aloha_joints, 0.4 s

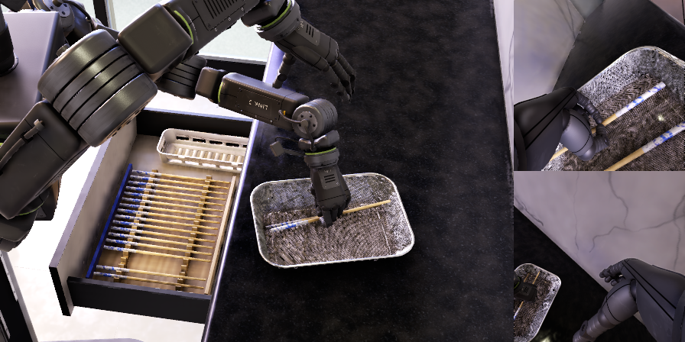R joints 147 16 -121 96 -73 71 -101, 509 -34 659, -1 0 -100, 98 -17 -1, 81, tips 13 -10 103, 18 89 104, 3 90 105, -11 90 102, -24 88 86. L joints 46 22 -49 72 -109 66 135, 567 66 242, 1 0 -100, -28 96 0, 0, tips 14 -32 90, 16 -46 92, 5 -38 54, -8 -35 48, -18 -34 44. Torso joints 788. Base. Camera 371 -892 1362, 5 70 -71, 100 -6 1
[0.802, 0.389, -0.861, 1.265, -1.908, 1.144, 2.356, 0.00, 0.014, -0.032, 0.090, 0.016, -0.046, 0.092, 0.005, -0.038, 0.054, -0.008, -0.035, 0.048, -0.018, -0.034, 0.044, 2.574, 0.285, -2.104, 1.674, -1.268, 1.234, -1.769, 1.00, 0.013, -0.010, 0.103, 0.018, 0.089, 0.104, 0.003, 0.090, 0.105, -0.011, 0.090, 0.102, -0.024, 0.088, 0.086, 0.788, 0.000, 0.000, 0.000]

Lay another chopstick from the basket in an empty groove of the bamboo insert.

[0.778, 0.594, -0.883, 1.638, -1.838, 1.209, 2.509, 0.00, 0.015, -0.037, 0.088, 0.016, -0.043, 0.089, 0.005, -0.037, 0.054, -0.008, -0.035, 0.048, -0.018, -0.035, 0.043, 2.575, 0.285, -2.103, 1.674, -1.266, 1.236, -1.770, 1.00, 0.013, -0.010, 0.103, 0.018, 0.089, 0.104, 0.003, 0.090, 0.105, -0.011, 0.090, 0.102, -0.024, 0.088, 0.086, 0.787, 0.000, 0.000, 0.000]
